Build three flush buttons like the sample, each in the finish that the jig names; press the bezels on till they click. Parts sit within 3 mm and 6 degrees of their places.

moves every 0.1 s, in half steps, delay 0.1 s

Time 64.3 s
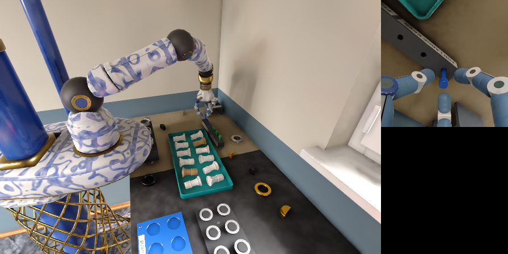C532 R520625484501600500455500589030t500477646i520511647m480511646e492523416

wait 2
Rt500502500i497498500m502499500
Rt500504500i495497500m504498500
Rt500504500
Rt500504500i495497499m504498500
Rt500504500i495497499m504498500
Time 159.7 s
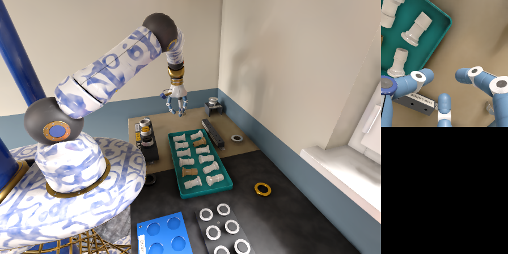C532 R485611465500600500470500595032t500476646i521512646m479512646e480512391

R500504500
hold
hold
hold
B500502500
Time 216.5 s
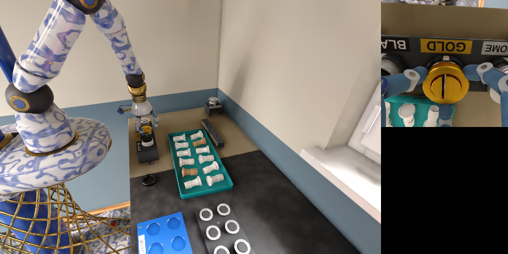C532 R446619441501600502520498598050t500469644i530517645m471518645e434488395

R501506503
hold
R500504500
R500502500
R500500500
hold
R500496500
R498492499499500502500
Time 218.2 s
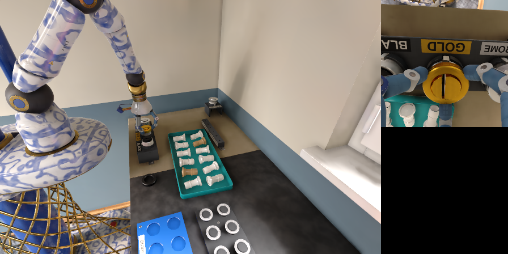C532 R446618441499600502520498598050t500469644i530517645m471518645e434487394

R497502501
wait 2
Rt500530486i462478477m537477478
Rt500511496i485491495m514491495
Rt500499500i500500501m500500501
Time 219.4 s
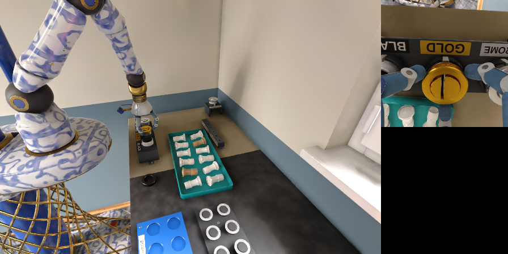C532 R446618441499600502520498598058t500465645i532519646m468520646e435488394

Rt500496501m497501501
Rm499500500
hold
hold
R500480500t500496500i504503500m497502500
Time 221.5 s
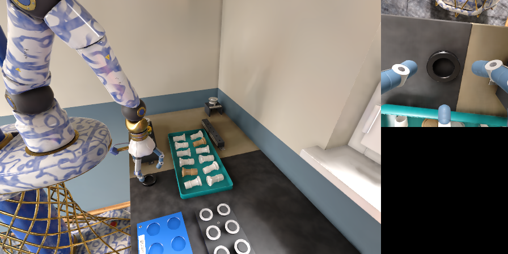C532 R457626380500600500516500599076t500454646i540523646m460523646e430489358

hold
hold
R502512501500498500500
R503526499
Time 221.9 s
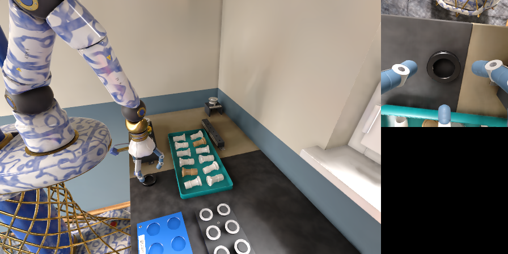C532 R457627380500600500515500599076t500454646i540523646m460523646e431489359

R503536499e531526509
R502542501
R502536501
R502526501
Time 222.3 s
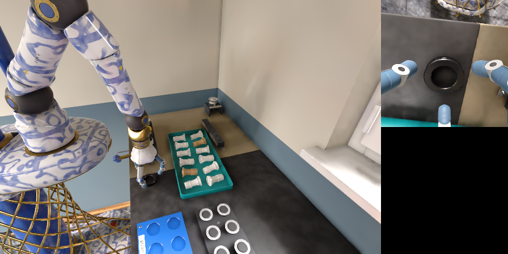C532 R458635380500600500515500599076t500454646i540523646m460523646e437494361

R500516500
R500508500
R500504500
hold
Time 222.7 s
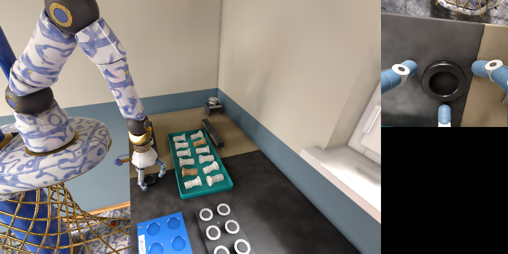C532 R458638380500600500515500599076t500454646i540523646m460523646e441497364

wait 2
Rt500505500i496497500m504498500
hold
Rm504498500
Rt500504500i496498500m504498500
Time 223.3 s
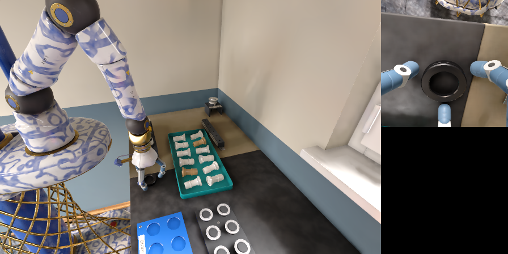C532 R458639380500600500515500599070t500457646i537522646m463522646e441497365

Rt500504500i496498500m504498500
Rt500504500m504498500
Rt500504500i496498500m504497500
Rt500504500i496498500m504497500
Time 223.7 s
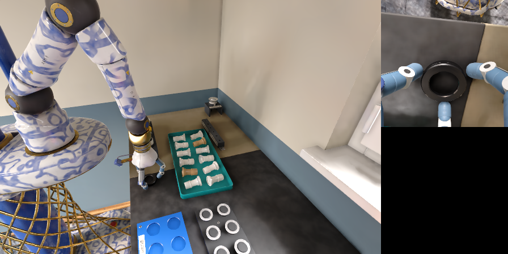C532 R458639380500600500515500599061t500462646i533519646m467519647e441497365

Rt500504500i496498500m504497500
Rt500499500i500500501m501500500
Rt500515495i480489493m520489492
Rt500531486i462478478m538478477
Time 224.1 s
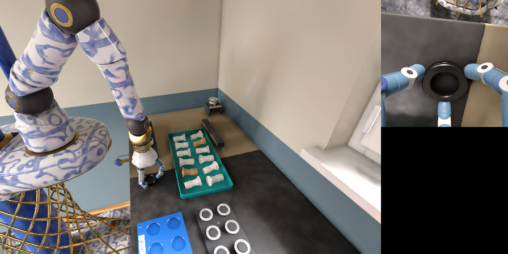C532 R458638380500600500515500599055t500464646i531518647m469518647e441497365

Rt500542477i452472462m547473462
Rm546473463
R500492500t500540478i454473464m546473464
R498476499t500539478
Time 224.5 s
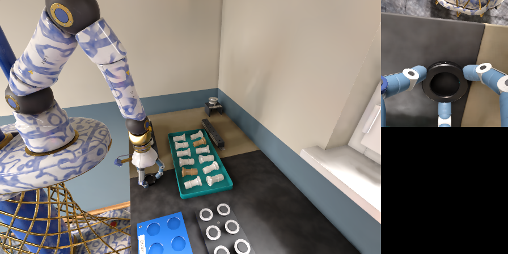C532 R458638380500600500515500599050t500467645i529517646m472517645e441497365

R498454499
R499432497
R499414502
R496400512500500500500
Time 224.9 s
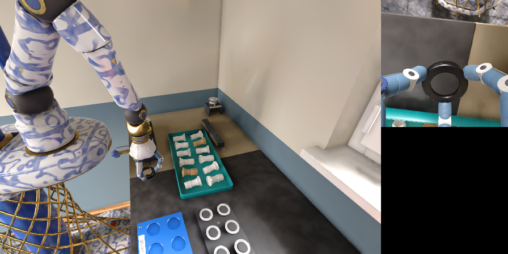C532 R458626380501600500515500599050t500468645i529517646m472517645e433490360

R492402534
R489418564
R488442588e473474538
R486470605e504490542
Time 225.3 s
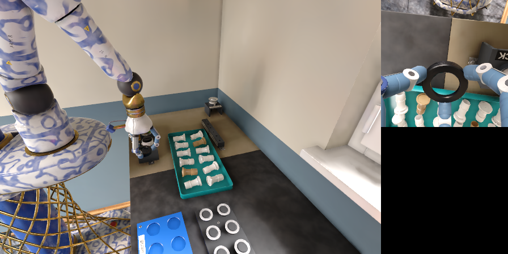C532 R456607391501600500515500599050t500468645i529517646m472517645e417478362

R486492611502502501500e525502548
R486504611e537510552
R488514592
R491524563
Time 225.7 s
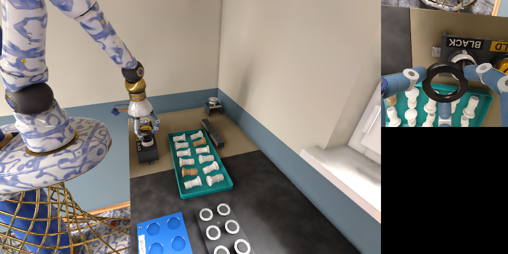C532 R453605415501600500516500599050t500468645i529517646m472517645e420478372

R496524536t500538479i453473463m545472464
R497516514
R499508502
hold
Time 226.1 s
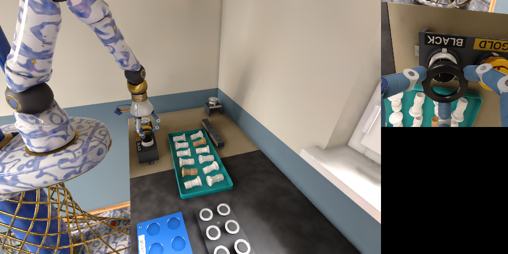C532 R452610421500600500516500599050t500468645i529517646m472516645e426481379

hold
hold
R501512498502500501500
R501524498
R501526498502500501500
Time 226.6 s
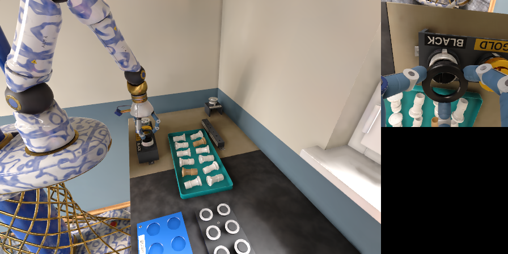C532 R452611421500600501516499599050t500468645i529517646m472516645e428482379

R500522500
R500518500
R500514500
R500508500
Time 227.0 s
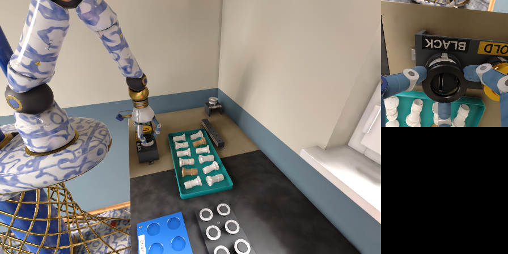C532 R452616421500600501516499599050t500468645i529517646m471516645e431484380

hold
hold
R500508500502500501500
R500514500
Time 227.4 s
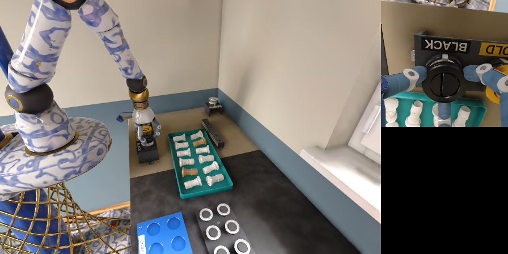C532 R452617421500600501516499599050t500468645i529518646m471516645e432485381

R500518500
R499522502
R501524503i455473465m546474464
R501528503
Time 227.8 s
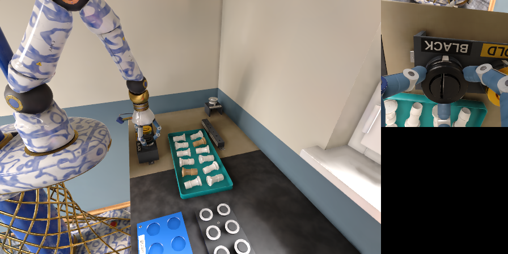C532 R452619420500600502516498599050t500467645i528517645m471516645e433486381

R501530503
R504500502500500500500
hold
hold
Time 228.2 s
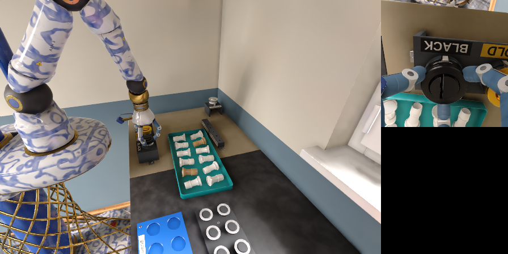C532 R452618421500600501516499599050t500467644i528517645m471516645e433485382

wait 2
R500502500
R500500500
hold
R498496499
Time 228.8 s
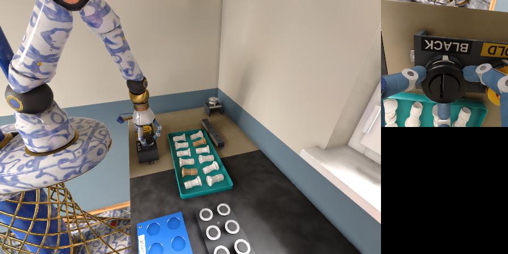C532 R452618421500600501516499599050t500467644i528517645m471516645e433485381

R498492499502500501500
R498492499
hold
R500498500499500502500
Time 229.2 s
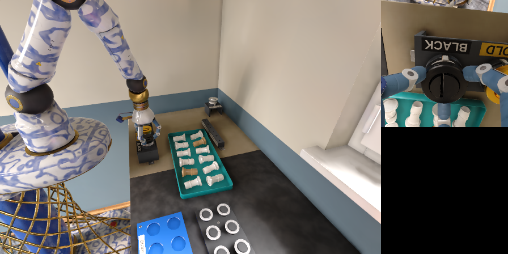C532 R452617420500600502516498599050t500467644i528517645m471516645e432485380

hold
hold
R499502502
R499506502501500498500
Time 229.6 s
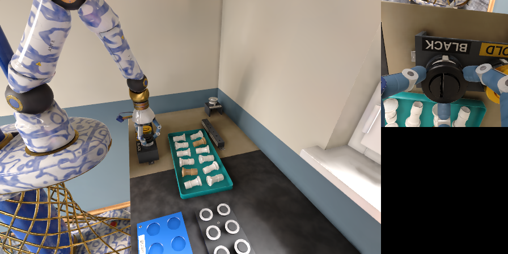C532 R452617420499600502516498599050t500467644i528517645m471516645e432485380

R499506502
R499504502
hold
hold
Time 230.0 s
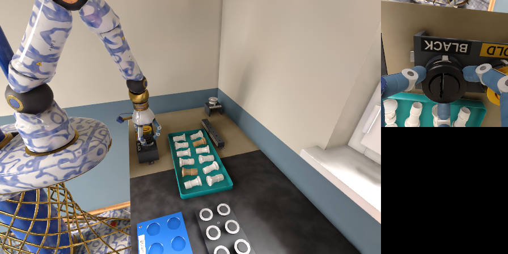C532 R452618421500600502516498599050t500467644i528517645m471516645e433485381

hold
Rt500521492i473484487m527485487
Rt500499500i499500500m501500500
Ri501500500m499500500
Rt500499500i501501500m500501500
Rt500499500i501501500m500501500
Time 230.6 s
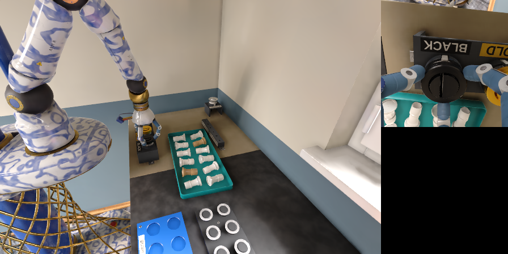C532 R452618421500600502516498599055t500464645i530518646m469517645e433485381

Rt500499500i501501500m499501500
Rt500495500i506503500m496503500
Rt500493502m495504501
Ri505502501
Rt500498501
Rt500501500
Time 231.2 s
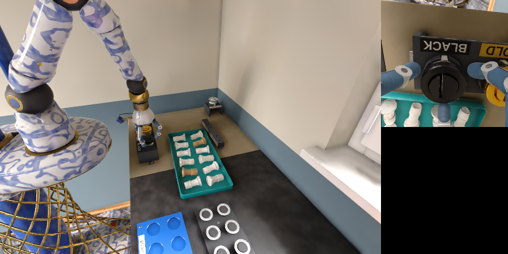C532 R452618421500600502516498599068t500457646i535521646m464520646e433485381

hold
hold
R500482500498500499500t500494500i505503500m495503500
R500460500t500488500i510506500m490506500
R499434497t500484500i514508500m486508500
